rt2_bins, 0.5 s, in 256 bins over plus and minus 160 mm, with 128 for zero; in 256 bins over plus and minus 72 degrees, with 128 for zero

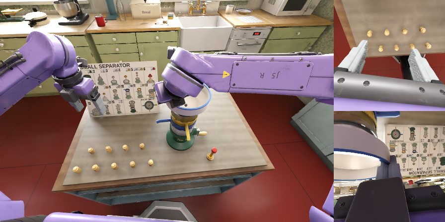R 450 24 330, 53 21 -82, -40 92 -2, 5. L 427 300 283, 0 0 -100, -11 -99 0, 80. Base. Camera 128 5 642, 65 4 -76, 6 -100 0

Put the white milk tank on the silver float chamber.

0 128 127 128 129 128 128 202 128 128 128 128 128 128 38 128 128 128
